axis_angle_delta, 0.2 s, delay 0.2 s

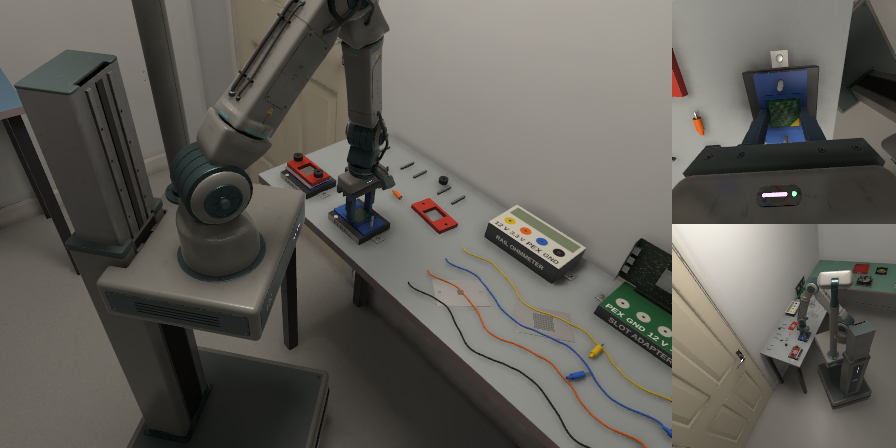R 285 289 838, 0 0 -100, -64 -76 0, 44. Base. Camera 382 -634 1617, -12 74 -66, 98 19 4

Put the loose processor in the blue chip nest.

position: 0.0 0.0 0.0; rotation: 0.09 0.99 -0.08 0.5; gripper: 5.9
base: 0.0 0.0 0.0
